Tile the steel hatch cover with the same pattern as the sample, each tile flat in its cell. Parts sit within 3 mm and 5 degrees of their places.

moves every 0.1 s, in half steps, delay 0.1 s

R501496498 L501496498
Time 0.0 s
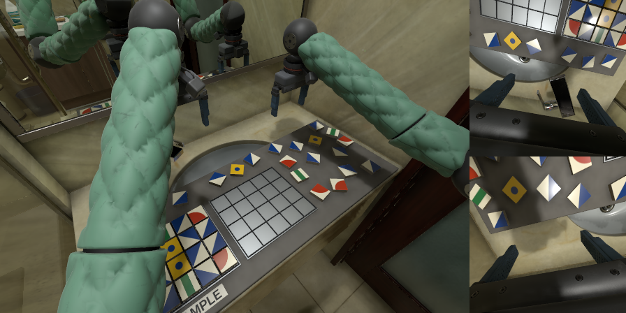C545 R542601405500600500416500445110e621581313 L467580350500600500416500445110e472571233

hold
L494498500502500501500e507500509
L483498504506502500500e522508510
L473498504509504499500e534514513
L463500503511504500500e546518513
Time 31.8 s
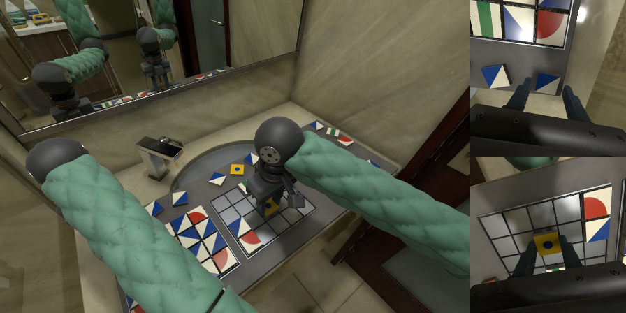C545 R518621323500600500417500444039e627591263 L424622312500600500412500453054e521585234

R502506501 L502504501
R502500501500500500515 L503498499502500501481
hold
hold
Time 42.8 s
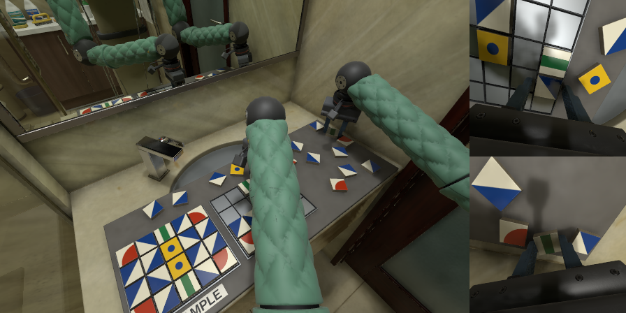C545 R585624402507599512411500545039e633589282 L515623347500600500444500583054e518587223

R498462495500498500500 L497464497
R488462480500494500500 L486462491500496500500
R476472463500488500500 L469472480500490500500
R459480439500480500500 L448482467500484500500
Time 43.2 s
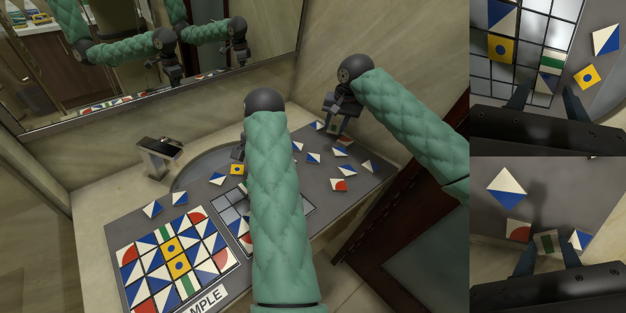C545 R583618399506599512409500542039e634589282 L513617346500600500443500582054e518587223

R445486419500474500500 L432488459500480500500
R439490408500470500500 L424492454500476500500e490502475
R435492407500468500500 L420494452500474500500e491502473
R435496407500468500500 L422498453500476500500e487502473
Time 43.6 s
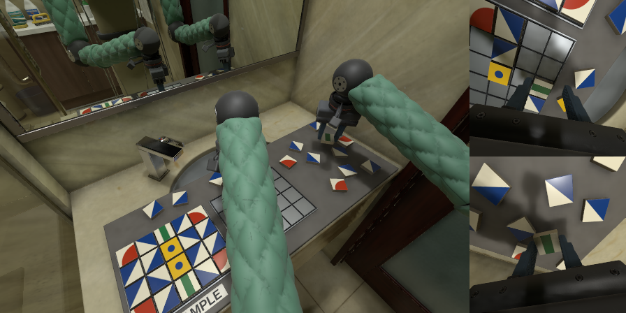C545 R569615379503599514402500520039e637590270 L496615336500600500428500570054e515588215

R436498405500468500500 L419498454500476500500e483502476
R434496404500466500500 L415498453499474502500e483500476
R435496407499466502500 L420500452499476502500
R433498406497468501500 L427504455500478500500
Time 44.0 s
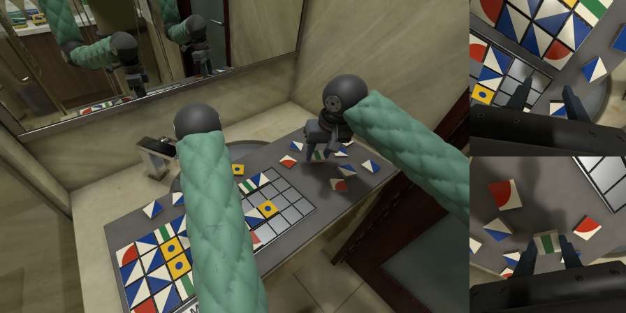C545 R557615361500599515400501498039e639591263 L480615327500600500418500557054e512589210

R435498402498468499500 L436504460500480500500
R434498404500466500500e501500485 L453504471499484502500
R435500407499468502500e502500490 L472502483499490502500
R436502405499468502500 L488500491
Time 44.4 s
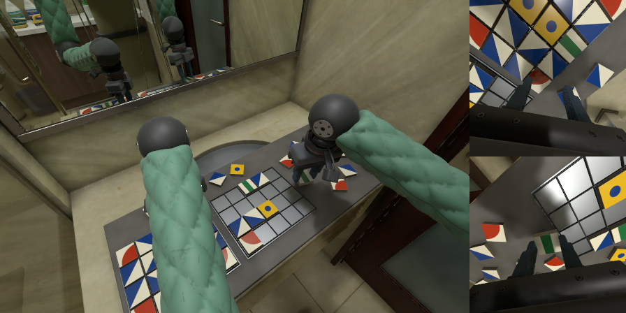C545 R542615340497599514404501473039e640590258 L467616320500600500411500545054e510588205

R437502407499468502500 L497498497
R441502413499470502500
R448502424500474500500
R462502443500480500500
